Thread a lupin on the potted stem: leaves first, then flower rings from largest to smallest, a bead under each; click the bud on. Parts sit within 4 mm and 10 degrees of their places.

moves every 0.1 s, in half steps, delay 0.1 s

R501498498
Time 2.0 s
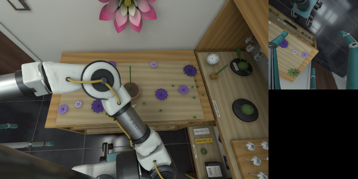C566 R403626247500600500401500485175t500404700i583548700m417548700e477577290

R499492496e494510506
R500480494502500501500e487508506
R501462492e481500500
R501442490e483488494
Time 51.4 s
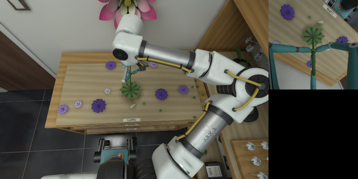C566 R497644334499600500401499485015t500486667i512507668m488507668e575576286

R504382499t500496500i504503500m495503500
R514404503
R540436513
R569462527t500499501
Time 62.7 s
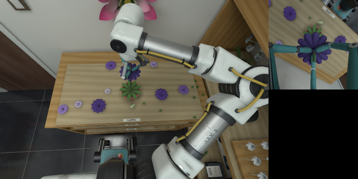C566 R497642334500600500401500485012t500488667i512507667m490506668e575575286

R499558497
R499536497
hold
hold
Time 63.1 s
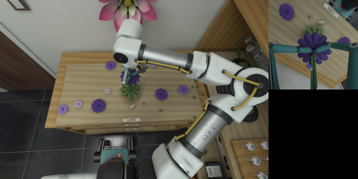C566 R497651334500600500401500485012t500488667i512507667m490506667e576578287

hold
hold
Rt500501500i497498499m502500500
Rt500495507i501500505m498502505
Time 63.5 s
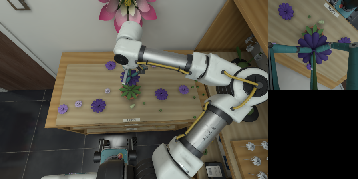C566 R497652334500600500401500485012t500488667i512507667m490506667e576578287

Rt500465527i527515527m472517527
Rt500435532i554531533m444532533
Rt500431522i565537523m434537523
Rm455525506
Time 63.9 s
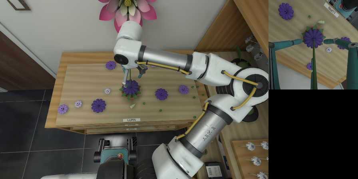C566 R497652334500600500401500485134t500425701i563536702m437536701e576578287

Ri520512498
Rt500491499m494503499
Rt500494499
R497494497t500502499i498499500m502499500
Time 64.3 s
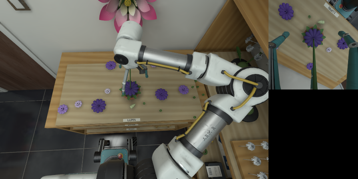C566 R497652334500600500401500485175t500404700i583548700m417548700e576578287

R497482497t500511500i493496500m508496500
R497466497t500512500i490494500m510494500
R498436499t500512500i491495500m509495500
R498410499t500511500i491495500m509495500e492466487
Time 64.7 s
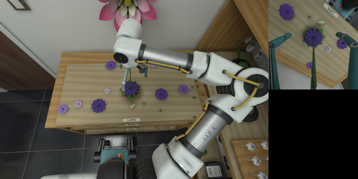C566 R497648334500600500401500485154t500418700i573542700m427542700e575577286

R498380499t500511500i491495500m510495500e487454483
R497364497t500511500i491495500m509495500e480448483
R497360497t500511500i491495500m509494500e477450486
R499370497t500511500i491495500m509494500e477454486
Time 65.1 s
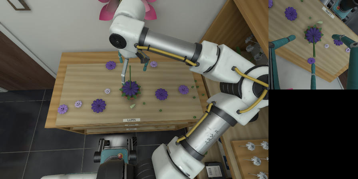C566 R497631334500600500401500485130t500431700i563537700m437537700e573571284

R513394500t500511500i491495500m510494500
R531422502t500511500i491495500m510495500
R564454511500504500500t500511500i491494500m510495500
R595478517500510500500t500512500i491494500m510494500
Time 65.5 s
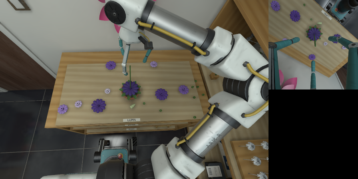C566 R500614335500600500401500485103t500445700i552530700m449529700e571564282

R621502522500518500500t500512500i490494500m510494500e560536465
R635520524501524498500t500512500i490495500m510494500e564542460
R639534526501528498500t500512500i490494500m510494500e565548458
R639542526501530498500t500512500i489494500m511494500e561554462
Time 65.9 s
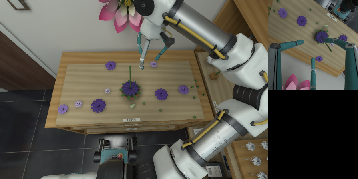C566 R522615339499600500400499497070t500462700i539522700m463521700e582570275

R637552525501530498500t500513500i489494500m511494500e556556464
R633562524501530498500t500513500i489494500m511494500e551556467
R628570522501530498500t500506500i489494500m511494500
R623576522501530498500t500506500i489493500m510494500
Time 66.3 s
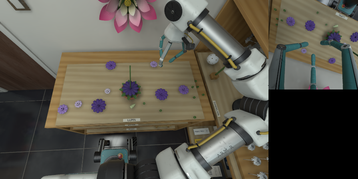C566 R544625344499600500401499513040t500478700i525515700m476514700e590579269

R619582521501530498500t500505499i496497499m504498499
R617586522501530498500t500510497i492495497m508495497
R613592521501530498500t500501500i499499500m501499500e530550474
R613594521501530498500t500497501i498499501m501499501
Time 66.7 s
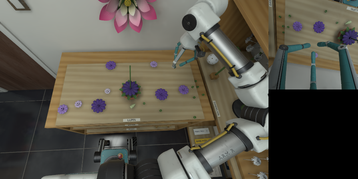C566 R564639348500600500405500530021t500485698i517509698m485509698e596589265

R611594520501530498500
R610596518501530498500i499500500
R607598519501530498500
R606600519503530499500
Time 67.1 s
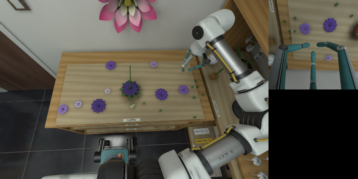C566 R582655352500600499411500546026t500480700i517510700m483510700e599595262

R606602519503530499500e506534502
R606604519503530499500e503526509
R604602518501530498500
R602602517501530498500
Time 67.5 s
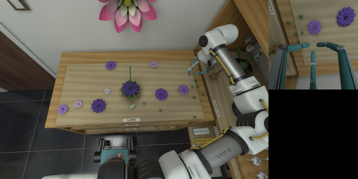C566 R599672356499600500420500560026t500480700i517510699m483510700e600600263

R596600515501530498500
R590594515503526499500
R574576512503520499500
R554556508503514499500
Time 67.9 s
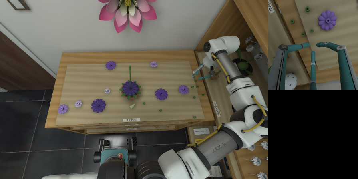C566 R614688359499600499430500571026t500480700i517510699m483510700e598605268

R532532504
hold
hold
hold
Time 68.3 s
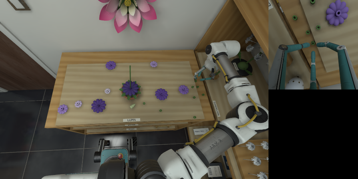C566 R619693360500600500432500574026t500480700i517510699m483510700e598606269

hold
R508506496500508500500
R518516498500518500500
R527530496500526500500
R527538496500530500500e485512531
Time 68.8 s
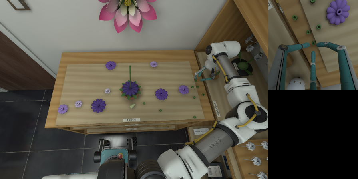C566 R620695360500600500436500577026t500480700i517510699m483510700e597607271

R518538496
R509530497501512498500
R501520496
R499512497
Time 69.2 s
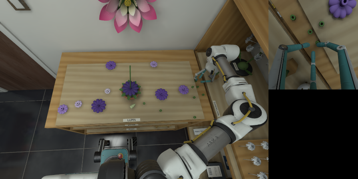C566 R624701360500600500445500584026t500480700i517510699m483510700e596608272

R501504496
R507500498500500500500
R511500497
R513498498
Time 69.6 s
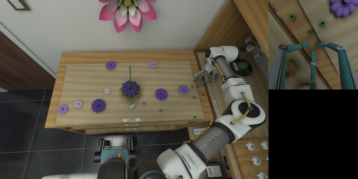C566 R624702360500600500446500584026t500480700i517510699m483510700e596609273

R509492497
R503484497i500500501
R491466495
R480450496
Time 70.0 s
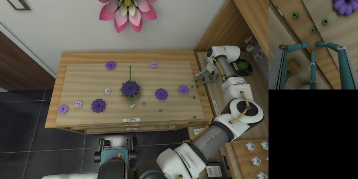C566 R626701360500600500446500584026t500480700i517510700m483510700e596609273

R470444494
R468450496
R474466496
hold
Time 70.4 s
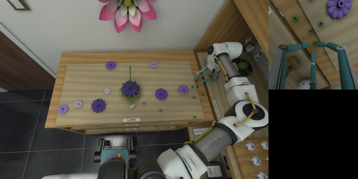C566 R623694360500600500446500584026t500480700i517510700m483510700e597607271

hold
hold
hold
R496500499500486500500
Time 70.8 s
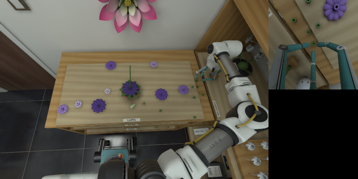C566 R621692360500600500446500584026t500480700i517510700m483510700e597606270

R496506499500470500500
R497510497500456500500
R499512497500450500500e492506510
R499512497500450500500e492506512
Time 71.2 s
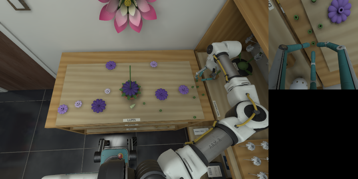C566 R621694360500600500430500572026t500480700i517510700m483510700e597607270

R497512497500450500500e492506516
R497512497500450500500e493508515
R497512497500450500500
R497512497500450500500
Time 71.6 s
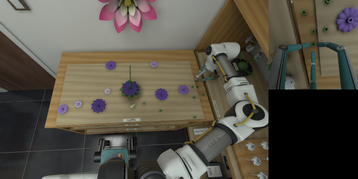C566 R621696360500600500415500553026t500480700i517510700m483510700e597607271

R496510499500450500500
R497510497501450498500
R497512497501450498500
R497512495500452500500
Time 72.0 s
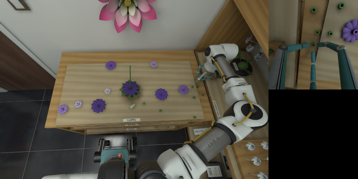C566 R621699360500600500403500523026t500480700i517510700m483510700e597609271

R499514497502456501500
R498520499502468501500
R497526497
R497522497
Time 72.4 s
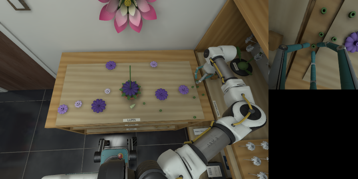C566 R621703360500600500400500503026t500480700i517510700m483510700e597610271

hold
hold
hold
Rt500503500i497499500m503499500
Rt500505500i495498500m505498500
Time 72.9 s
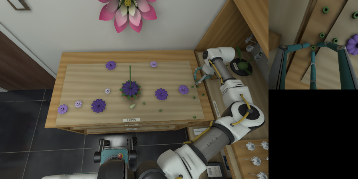C566 R621704360500600500400500502025t500481700i517509700m484509700e597611272

Rt500505500
Rt500505500i495498500m505497500
Rt500505500i496498500m504497500
Rt500505500i496497500m504497500
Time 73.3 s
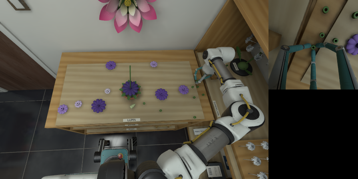C566 R621704360500600500400500502015t500486700i513508699m488507700e597611272

Rt500506500i496497500m505497500
Rt500503499i497498499m504498499
R499500496t500504498i495497498m505497498
R499488496t500503498e495494509
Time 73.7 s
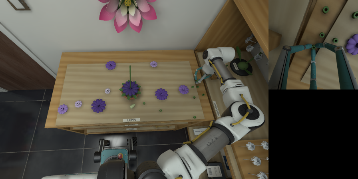C566 R621704360500600501400500502012t500488700i512507700m490506700e597611272

R497468495
R487436494500500500500m504498498
R471408492500498500500
R448390487
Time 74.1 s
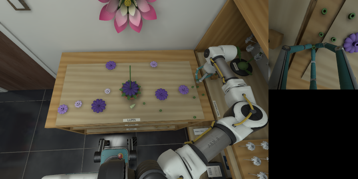C566 R620697360500600500400500502012t500488699i512507700m490506699e598608269

R425382483500496500500e512464470
R412380479498496499500
R402380478498494499500
R398384476498494499500
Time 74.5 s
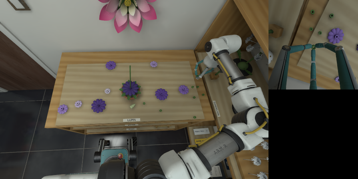C566 R607678357500600500400500500012t500489699i512507700m490506699e600602264

R394386477
R392386476499496502500
R390390476499494502500e493466502
R388392475e490460505
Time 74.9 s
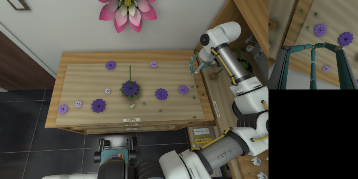C566 R591660353500600500400500497012t500489699i512507700m490506699e601598261

R384396474500494500500
R380402474
R378408474497494501500
R374412473
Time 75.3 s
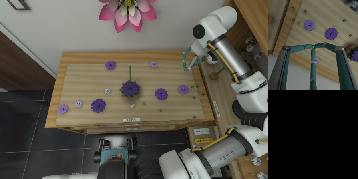C566 R572644349501600501400501495012t500489699i512507700m490506699e598592263

R372416472497494501500e473452525
R369420471
R367422470500494500500
R364428471
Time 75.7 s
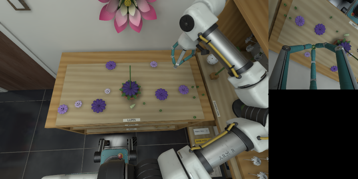C566 R551631345501600500400501492012t500489699i512507700m490506699e593583267

R362432471499494502500e458448532
R360436470e451442532
R358436469499494502500
R358440469
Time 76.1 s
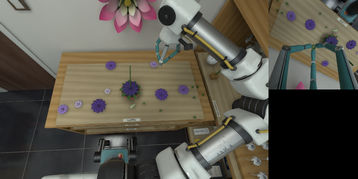C566 R529621340500600500401500489012t500489699i512507700m490506699e585574273

R358444469500494500500
R365448469e436448533
R372454472499496502500e435450529
R394462475499496502500e444458521
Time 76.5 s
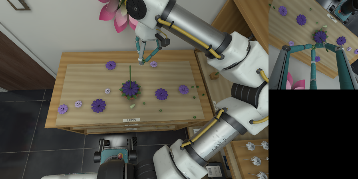C566 R507613336501600500401501486012t500489699i512507700m490506699e574564279

R418472481
R449482487
hold
hold
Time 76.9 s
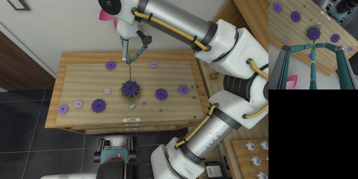C566 R497609333500600500401500485012t500489699i512507700m490506699e568560281

hold
hold
Ri494497498m504499499
R498500499
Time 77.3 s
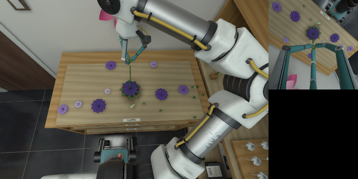C566 R497609333500600500401500485012t500489699i512507700m490506699e568560281

R498516499
R499534502
R499546502
R500548500
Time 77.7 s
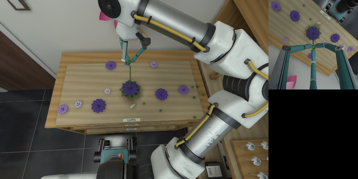C566 R497613334500600500401500485012t500489699i512507700m490506700e569562282

R498540499
R499534497
R499542497e512516502
R497558497e516522503
